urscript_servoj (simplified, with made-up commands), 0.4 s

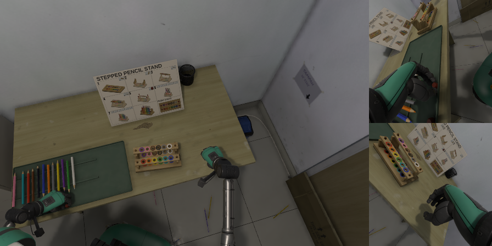R joints 48 36 -35 77 65 -66 -37, 606 -220 900, 10 -7 -99, 62 78 1, 24, tips 15 27 124, 21 66 125, 4 66 126, -13 67 122, -28 69 110. L joints -58 20 29 133 58 -47 -40, 206 328 778, 0 1 -100, -92 39 1, 13, tips 15 -30 125, 24 -58 125, 6 -56 125, -10 -40 66, -22 -39 60. Torso joints 295. Base. Camera 271 -228 1937, 41 16 -90, 37 -93 1
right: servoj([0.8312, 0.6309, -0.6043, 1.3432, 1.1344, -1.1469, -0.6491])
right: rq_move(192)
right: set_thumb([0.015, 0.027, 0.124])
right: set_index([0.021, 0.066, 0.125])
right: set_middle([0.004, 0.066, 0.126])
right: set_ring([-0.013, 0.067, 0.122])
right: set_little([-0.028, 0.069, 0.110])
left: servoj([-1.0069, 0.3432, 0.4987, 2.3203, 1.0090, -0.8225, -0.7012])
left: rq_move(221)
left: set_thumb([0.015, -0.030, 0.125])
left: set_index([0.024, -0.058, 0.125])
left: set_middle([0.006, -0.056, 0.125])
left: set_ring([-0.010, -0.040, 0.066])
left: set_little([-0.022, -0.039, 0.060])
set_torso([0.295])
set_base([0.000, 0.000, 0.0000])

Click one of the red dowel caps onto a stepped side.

right: servoj([0.8365, 0.6265, -0.6067, 1.3375, 1.1321, -1.1485, -0.6488])
right: rq_move(191)
right: set_thumb([0.016, 0.027, 0.124])
right: set_ring([-0.012, 0.066, 0.122])
left: servoj([-0.9985, 0.3431, 0.4843, 2.2925, 1.0226, -0.7998, -0.7261])
left: rq_move(255)
left: set_thumb([0.015, -0.039, 0.124])
left: set_index([0.024, -0.051, 0.125])
left: set_middle([0.006, -0.050, 0.125])
left: set_little([-0.021, -0.039, 0.059])
set_base([0.000, 0.000, -0.0002])
